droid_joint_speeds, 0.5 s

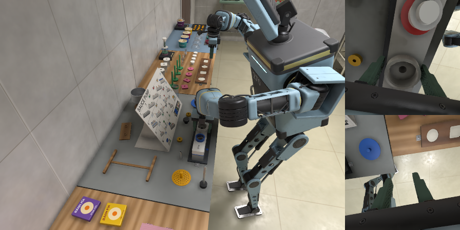R joints 112 99 -74 141 -75 103 58, 256 -403 284, 1 -1 -100, -25 -97 0, 40. L joints 112 16 -117 106 87 -64 161, 399 43 72, 0 0 -100, -95 33 0, 68. Torso joints 468. Base. Camera 630 904 916, -7 -76 -64, -99 11 -3

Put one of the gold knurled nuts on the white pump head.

[-0.01, 0.00, -0.01, 0.00, -0.01, 0.00, 0.00, 0.64, 0.24, 0.07, 0.18, 0.02, 0.32, -0.19, -0.35, 0.39, 0.001, 0.000, 0.000, 0.000]
